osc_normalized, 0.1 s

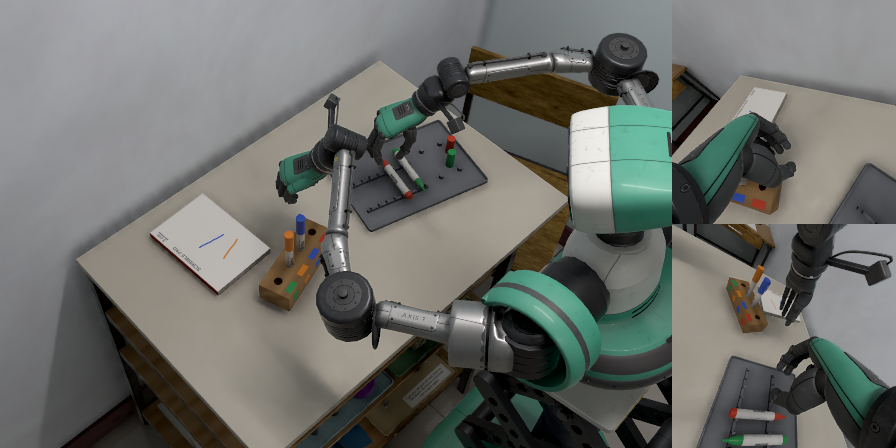R 556 -31 142, 3 4 -100, 56 83 5, 28, tips 15 26 124, 23 68 126, 6 68 125, -10 40 66, -22 40 59. L 647 134 117, 10 -29 -95, -67 -72 15, 20, tips 15 -30 124, 21 -64 125, 4 -64 126, -13 -65 122, -27 -67 109. Base. Camera -145 918 1486, 39 -44 -80, -72 -69 3

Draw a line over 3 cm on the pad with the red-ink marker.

[0.000, -0.144, -0.022, 0.000, 0.000, 0.000, 0.43, 0.000, 0.000, 0.000, 0.000, 0.000, 0.000, 0.000, 0.000, 0.000, 0.000, 0.000, 0.000, 0.000, 0.000, 0.000, -0.045, -0.143, -0.012, 0.019, 0.017, 0.063, 0.59, 0.000, 0.000, 0.000, 0.000, 0.000, 0.000, 0.000, 0.000, 0.000, 0.000, 0.000, 0.000, 0.000, 0.000, 0.000, 0.000, 0.000, 0.000]
